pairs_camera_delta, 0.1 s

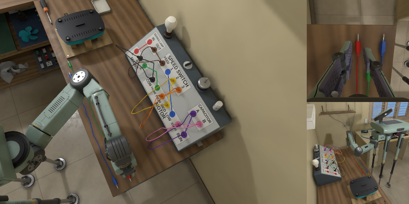R -109 296 881, 1 59 81, -88 39 -26, 21. Base. Camera 1008, 10 -39 -91

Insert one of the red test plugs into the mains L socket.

position x=-2 y=+8 z=+19 rotation rx=+0.0 ry=-0.1 rz=+0.0
